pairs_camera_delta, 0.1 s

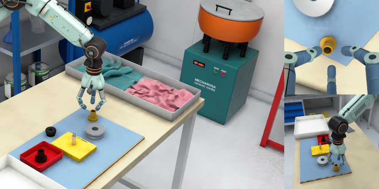R -203 41 1841, -11 85 51, -84 -36 42, 41, tips 0 -29 146, 25 15 147, -25 14 146. Camera 1078, 11 -85 -51

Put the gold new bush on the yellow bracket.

position x=+5 y=+1 z=+1 rotation rx=+0.0 ry=+0.1 rz=-0.2 grip=-1 thumb thumb_x=+0 thumb_y=+0 thumb_z=+0 index index_x=+0 index_y=+0 index_z=+0 middle middle_x=+0 middle_y=+0 middle_z=+0
